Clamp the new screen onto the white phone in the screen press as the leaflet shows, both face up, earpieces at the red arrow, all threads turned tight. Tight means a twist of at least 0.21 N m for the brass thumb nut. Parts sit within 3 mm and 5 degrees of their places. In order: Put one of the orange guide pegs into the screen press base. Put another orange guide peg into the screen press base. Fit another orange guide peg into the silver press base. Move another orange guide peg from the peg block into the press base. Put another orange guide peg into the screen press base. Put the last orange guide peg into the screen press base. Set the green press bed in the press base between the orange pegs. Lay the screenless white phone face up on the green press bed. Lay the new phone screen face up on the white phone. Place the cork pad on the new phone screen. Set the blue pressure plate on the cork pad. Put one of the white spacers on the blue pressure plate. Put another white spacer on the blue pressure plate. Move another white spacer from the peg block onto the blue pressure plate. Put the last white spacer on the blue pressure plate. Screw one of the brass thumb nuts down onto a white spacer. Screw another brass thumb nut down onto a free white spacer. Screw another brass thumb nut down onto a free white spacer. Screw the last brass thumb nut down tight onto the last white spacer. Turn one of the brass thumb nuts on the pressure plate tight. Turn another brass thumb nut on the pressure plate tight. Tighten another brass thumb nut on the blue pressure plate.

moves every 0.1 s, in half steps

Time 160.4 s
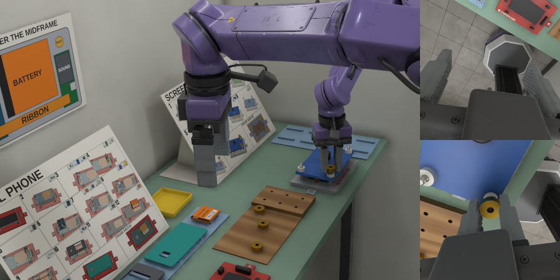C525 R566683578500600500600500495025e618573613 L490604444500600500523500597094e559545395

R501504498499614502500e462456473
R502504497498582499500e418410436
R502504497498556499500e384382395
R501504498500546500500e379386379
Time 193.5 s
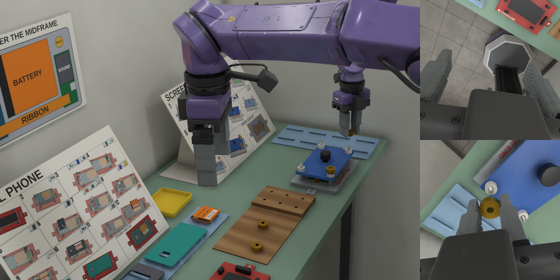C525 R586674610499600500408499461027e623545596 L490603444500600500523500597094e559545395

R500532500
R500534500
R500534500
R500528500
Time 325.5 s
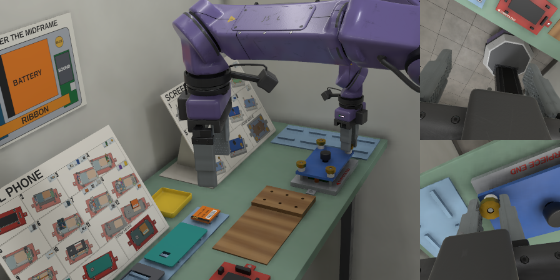C525 R586684610500600500432500427025e582551579 L490604444500600500523500597094e558545395

hold
R499500502500502500513
hold
R500500500
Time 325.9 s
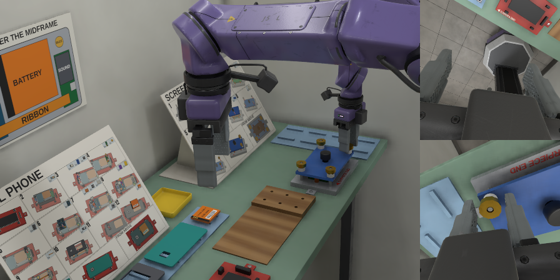C525 R586684610500600500431500427038e582551579 L490604444500600500523500597094e558545395

hold
R501496498
R500482500
R500462497
R495440491
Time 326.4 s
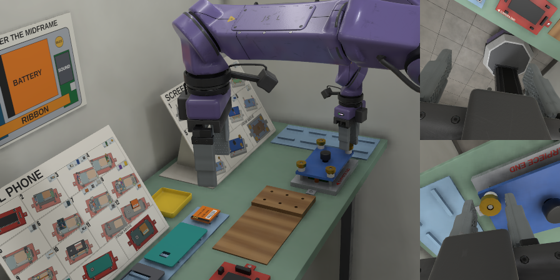C525 R586682610500600500431500428038e582550577 L490604444500600500523500597094e558545395

R487426477500494500500
R471438452500466500500
R455460424500434500500
R442484402500412500500
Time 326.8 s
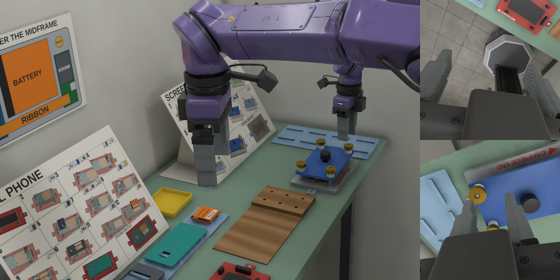C525 R581672602500600500447500415038e583542562 L490604444500600500523500597094e558545395

R433494390500402500500
R430500385500400500500
R431506386500402500500
R443530403498420499500
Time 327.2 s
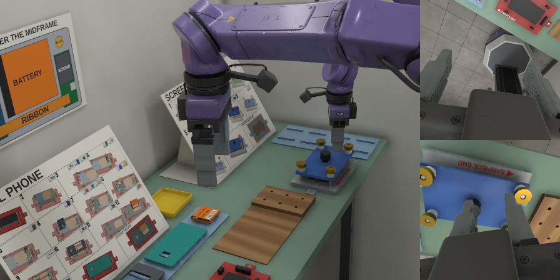C525 R572672587500600501491501400038e583540555 L490604444500600500523500597094e558545395

R457556429498442499500
R475570458
R486568482499484502500
R495546494499494502500
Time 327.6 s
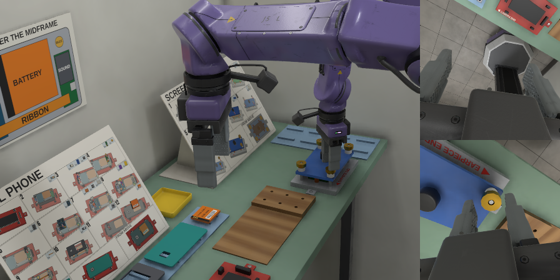C525 R566681578501600500516500401038e578545557 L490604444500600500523500597094e558545395

R498524499
R501508498
hold
hold
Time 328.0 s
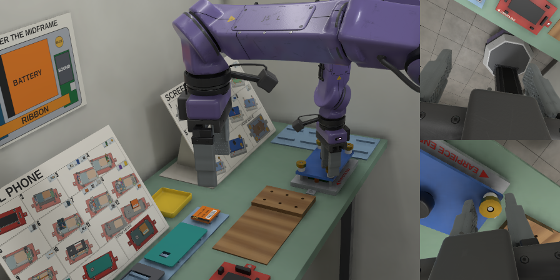C525 R566684577500600500517500402038e577547561 L490604444500600500523500597094e558545395

hold
R502500501500500500462
R502500501
R500500500
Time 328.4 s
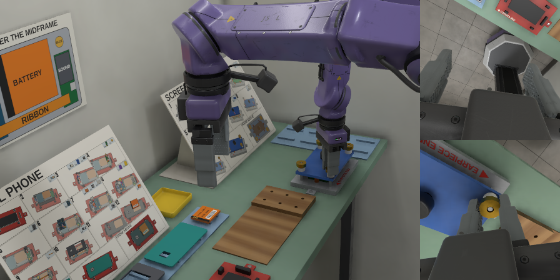C525 R566684578500600500517500401025e577547561 L490604444500600500523500597094e558545395

hold
R500500500500502500500
R500500500500508500500
R500500500500512500500
R500500500500514500500
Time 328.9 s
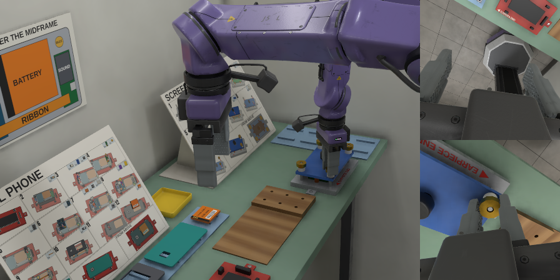C525 R566684578500600500515500401025e577548561 L490604444500600500523500597094e558545395

hold
hold
hold
hold
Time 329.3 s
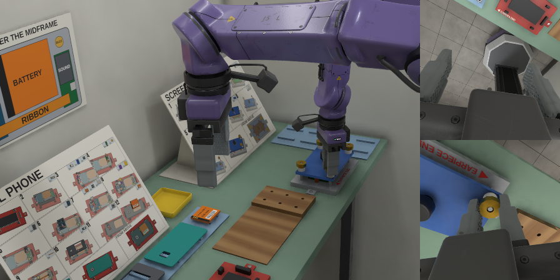C525 R566684578500600500512500401025e577548561 L490604444500600500523500597094e558545395

R500500500500502500513
hold
hold
hold
R500488500
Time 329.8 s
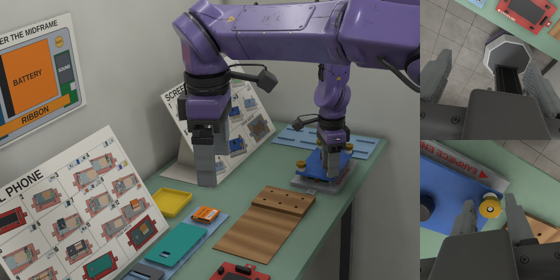C525 R566684578500600500511500401038e577547560 L490604444500600500523500597094e558545395

R500468500
R501444508500498500500
R502428524500494500500
R503432555500484500500
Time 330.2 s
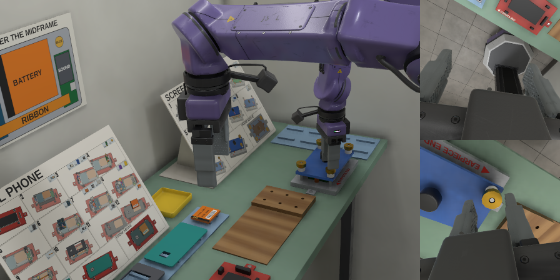C525 R566678579500600500512500401038e580543555 L490604444500600500523500597094e558545395

R505454592500472500500
R506476623500462500500
R507492642500456500500
R509498649501454498500
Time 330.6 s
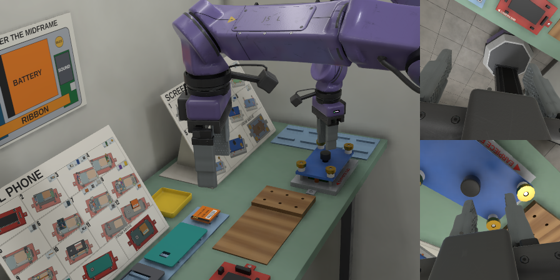C525 R567672595499600499529500404038e583542561 L490604444500600500523500597094e558545395

R509500649501454498500
R510514631503460500500
R508542605503468500500
R505564572503478500500
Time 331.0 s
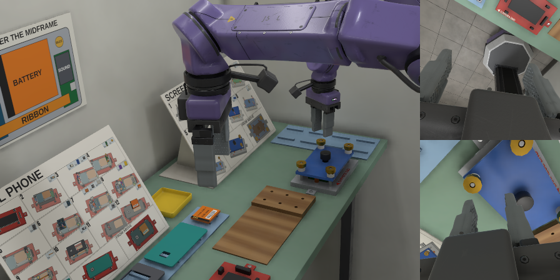C525 R568674616500600500550500413038e584547575 L490604444500600500523500597094e558545395

R504574541
R501562518
hold
hold
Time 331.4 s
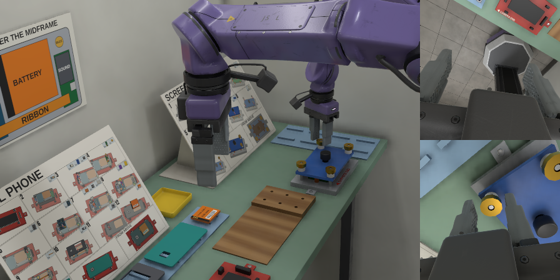C525 R568684621500600500555500416038e582555583 L490604444500600500523500597094e558545395

hold
hold
hold
hold
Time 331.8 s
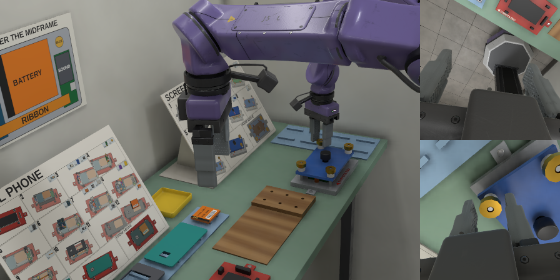C525 R568684621500600500555500416038e582555583 L490604444500600500523500597094e558545395

R500500500500500500462
hold
hold
hold
R500500500500504500500
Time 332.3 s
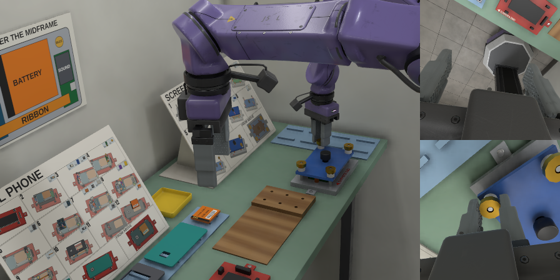C525 R568684621500600500555500416026e582555583 L490604444500600500523500597094e558545395

R500500500500510500500
R500500500500514500500
hold
hold
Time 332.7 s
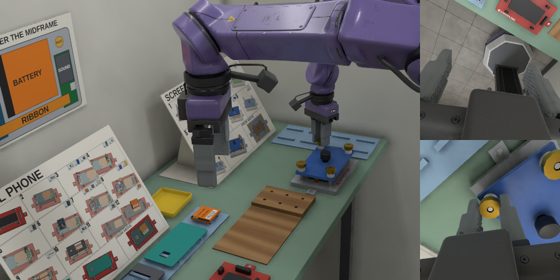C525 R568684621500600500551500414026e581555583 L490604444500600500523500597094e558545395

hold
hold
R500500500500504500512
hold
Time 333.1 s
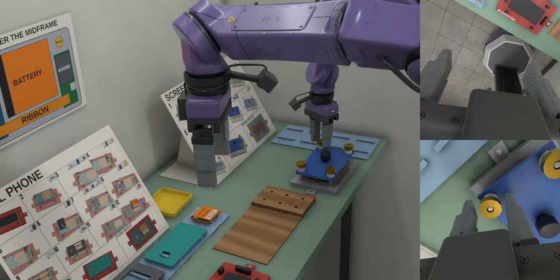C525 R568684621500600500550500413038e581555583 L490604444500600500523500597094e558545395

hold
hold
R500496500
R500480500
R498460503
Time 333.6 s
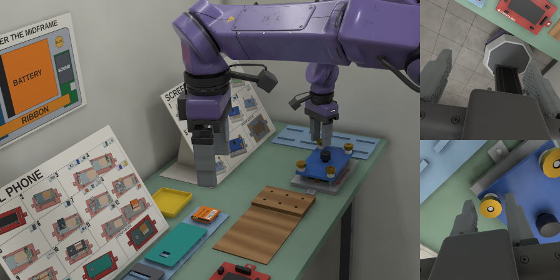C525 R568684621500600500549500413038e581555582 L490604444500600500523500597094e558545395

R496432515
R492408529500500500532
R488400554
R484402576500500500540
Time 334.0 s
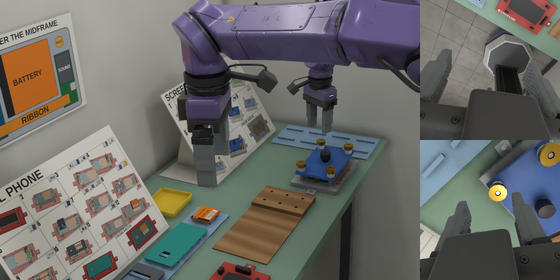C525 R567671625500600500549500413069e584549578 L490604444500600500523500597094e558545395

R481416594500500500525
R477430601
R480448591
R484464573
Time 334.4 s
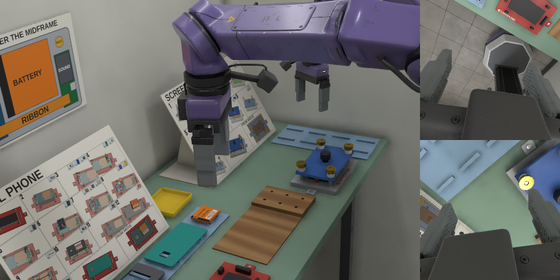C525 R564660639500600500549500413094e586549580 L490604444500600500523500597094e558545395

R490478545
hold
hold
hold
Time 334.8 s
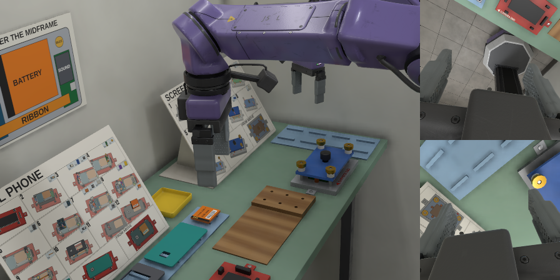C525 R563657645500600500549500413094e586550583 L490604444500600500523500597094e558545395

hold
hold
hold
hold
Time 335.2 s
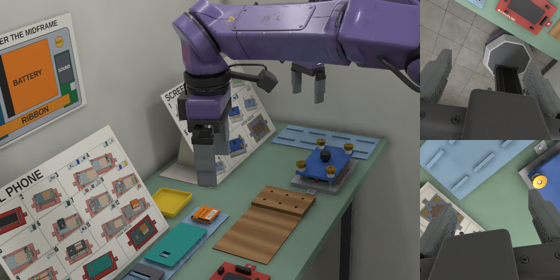C525 R563657645500600500549500413094e586550583 L490604444500600500523500597094e558545395

hold
hold
hold
hold
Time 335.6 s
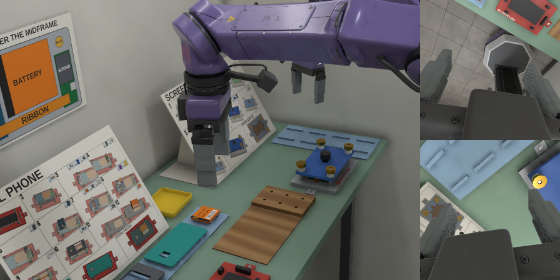C525 R563657645500600500549500413094e586550583 L490604444500600500523500597094e558545395

done
